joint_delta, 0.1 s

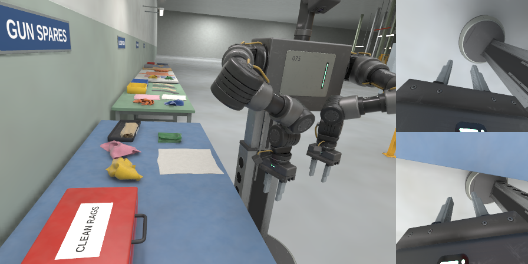R joints 84 26 -118 130 -69 -23 82, 346 -197 912, 0 0 -100, -95 -32 0, 43. L joints 83 -8 -121 132 -71 -25 156, 249 58 911, 0 0 -100, -95 -31 0, 43. Torso joints 845. Base. Camera 984 -633 1351, -92 23 -32, 22 97 7

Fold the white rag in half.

R499502501496502502494500 L500503501497501502494500 B500500490
